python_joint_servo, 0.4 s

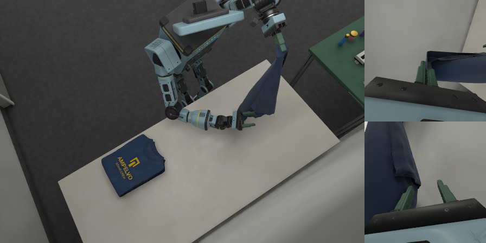R joints 53 23 -41 84 29 29 12, 631 -98 287, 63 52 58, 64 -77 -1, 60. L joints 159 8 -85 55 -92 70 -53, 567 -7 770, 87 -32 -38, -35 13 -93, 3. Torso joints 463. Base. Camera 804 -687 1623, -30 20 -93, 66 75 -5
right.servo_j([0.924, 0.403, -0.719, 1.463, 0.504, 0.507, 0.202])
right.gripper.move(0.060)
left.servo_j([2.784, 0.131, -1.485, 0.964, -1.600, 1.214, -0.930])
left.gripper.move(0.003)
torso.move(0.463)
base.move(0.000, 0.000, 0.000)

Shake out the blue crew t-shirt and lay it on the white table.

left.servo_j([2.784, 0.131, -1.485, 0.965, -1.601, 1.213, -0.929])
left.gripper.move(0.000)
